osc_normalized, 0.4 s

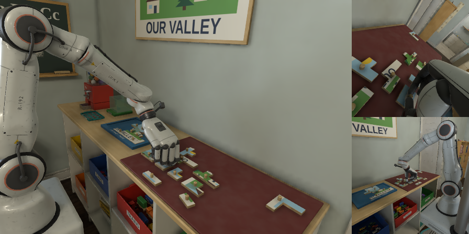R 518 -70 16, 0 0 -100, 12 -99 0, 1, tips 24 47 155, 26 77 157, 9 61 105, -14 57 94, -30 56 85. Base. Camera 50 -639 479, 63 70 -33, 75 -65 5

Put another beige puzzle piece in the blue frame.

[-0.001, -0.001, 0.016, 0.000, 0.000, 0.000, 1.00, 0.006, 0.044, -0.018, 0.007, -0.032, -0.019, 0.002, -0.002, -0.039, 0.000, 0.000, -0.032, 0.007, 0.006, -0.034, 0.000, 0.000, 0.000]
